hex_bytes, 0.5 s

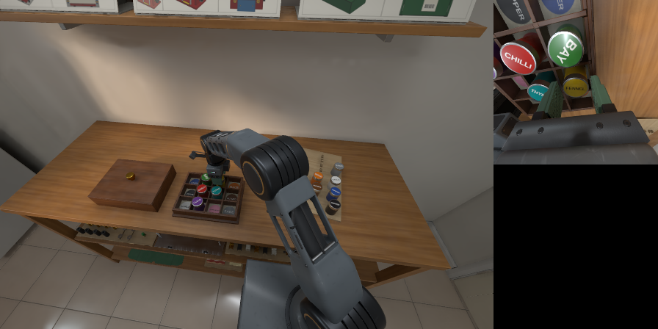R -114 608 471, 0 100 0, 13 0 99, 48. Base. Camera 1569, 0 75 66, 100 0 0

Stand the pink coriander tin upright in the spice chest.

3F29015B57F78069B763F800800800
